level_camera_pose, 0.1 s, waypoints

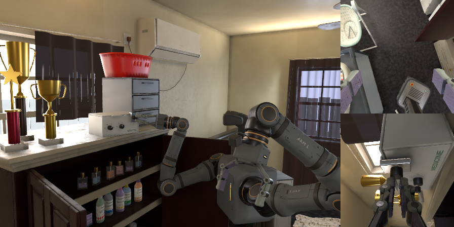R -160 169 1334, -99 -11 10, -12 99 -12, 8. L 176 283 642, -34 90 -27, -65 -2 76, 106. Camera 762, 0 11 99, 100 -1 0
R460542583401489510488599488008 L544571410466590473435498576106

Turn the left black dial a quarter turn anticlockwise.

R457545576400499509499600494026 L544571411466590473435498576106
